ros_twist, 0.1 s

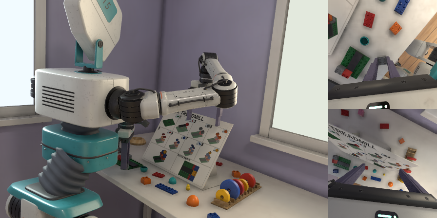R 474 -285 264, 0 0 -100, 0 -100 0, 128. L 271 -32 47, 0 0 -100, -87 -49 0, 31. Base. Camera -829 -948 584, 82 54 -19, 57 -82 7

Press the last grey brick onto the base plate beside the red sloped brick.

right_twist: {linear: {x: 0.000, y: 0.000, z: 0.000}, angular: {x: 0.00, y: 0.00, z: 0.00}}
right_gripper: {position: 0.128}
left_twist: {linear: {x: 0.110, y: 0.161, z: 0.097}, angular: {x: 0.03, y: -0.02, z: 1.14}}
left_gripper: {position: 0.000}
cmd_vel: {linear: {x: 0.000, y: 0.000}, angular: {z: 0.00}}
